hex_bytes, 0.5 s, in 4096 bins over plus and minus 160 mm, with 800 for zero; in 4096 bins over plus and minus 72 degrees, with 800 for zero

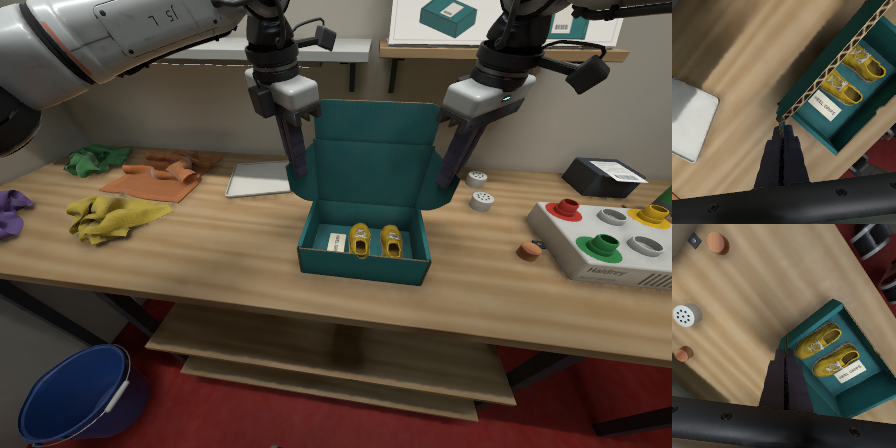R 204 227 377, -2 99 16, -84 7 -54, 2. L -73 228 417, 6 99 15, 66 7 -75, 2. Base. Head 8 42. Camera 1210, 0 67 74, 100 0 0

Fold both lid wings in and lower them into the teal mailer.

7C89408128567C8BA6FF383294081184E82E465FFF800800800800800
